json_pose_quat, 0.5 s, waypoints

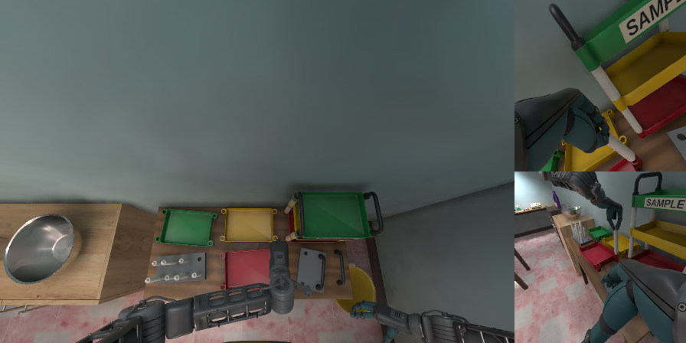R -22 -381 214, -50 36 -78, 69 71 -11, 96, tips 15 -12 123, 21 106 124, 4 106 125, -13 107 122. L 223 -89 213, 5 -2 -100, -100 1 -5, 1, tips 16 -38 124, 24 -53 126, 6 -54 125, -11 -43 55. Base. Head 0 69. Camera 216 0 1079, 36 0 -93, 0 -100 0
{"right": {"position": [-0.022, -0.381, 0.214], "rotation": [0.320, -0.371, -0.869, -0.072], "gripper": 0.096, "thumb": [0.015, -0.012, 0.123], "index": [0.021, 0.106, 0.124], "middle": [0.004, 0.106, 0.125], "ring": [-0.013, 0.107, 0.122]}, "left": {"position": [0.223, -0.089, 0.213], "rotation": [0.012, -0.703, 0.711, -0.026], "gripper": 0.001, "thumb": [0.016, -0.038, 0.124], "index": [0.024, -0.053, 0.126], "middle": [0.006, -0.054, 0.125], "ring": [-0.011, -0.043, 0.055]}, "base": [0.000, 0.000, 0.000], "head": [0.001, 1.200]}

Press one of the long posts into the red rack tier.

{"left": {"position": [0.221, -0.089, 0.209], "rotation": [0.015, -0.703, 0.711, -0.029], "gripper": 0.000, "thumb": [0.016, -0.049, 0.120], "index": [0.022, -0.047, 0.124], "middle": [0.006, -0.048, 0.122]}, "head": [-0.002, 1.200]}
